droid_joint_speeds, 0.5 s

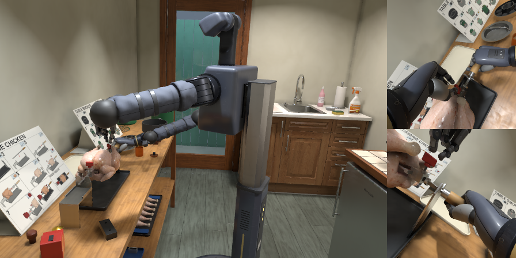R joints 46 11 -79 71 -38 -18 96, 608 131 77, 44 46 -77, 63 46 63, 0, tips 46 77 89, 20 38 69, 5 37 67, -9 34 62, -20 33 59. L joints 72 57 -83 115 46 -66 61, 539 214 196, 0 0 -100, -100 9 0, 2, tips 15 -34 124, 16 -59 125, 6 -44 74, -10 -41 66, -22 -39 59. Torso joints 822. Base. Camera -395 1115 613, 45 -85 -27, -88 -48 4

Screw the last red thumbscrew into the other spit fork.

[0.00, 0.00, -0.01, 0.00, 0.00, -0.01, 0.00, 1.00, 0.000, 0.000, 0.000, 0.000, 0.000, 0.000, 0.000, 0.000, 0.000, 0.000, 0.000, 0.000, 0.000, 0.000, 0.000, -0.09, -0.31, 0.07, -0.06, -0.24, -0.81, 0.99, 0.98, 0.000, 0.000, 0.000, 0.000, 0.000, 0.000, 0.000, 0.000, 0.000, 0.000, 0.000, 0.000, 0.000, 0.000, 0.000, 0.000, 0.000, 0.000, 0.000]
